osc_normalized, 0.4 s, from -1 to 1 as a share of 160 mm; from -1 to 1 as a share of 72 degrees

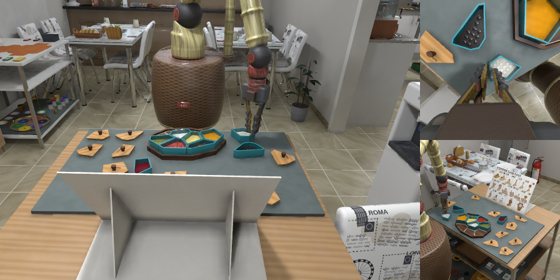R 433 304 72, 0 0 -100, -49 -87 0, 15. Base. Camera 1496 195 599, -87 -4 -48, -7 100 3

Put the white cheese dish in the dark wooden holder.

[-0.003, 0.001, -0.103, 0.006, -0.002, -0.007, 1.00, 0.000, 0.000, 0.000]
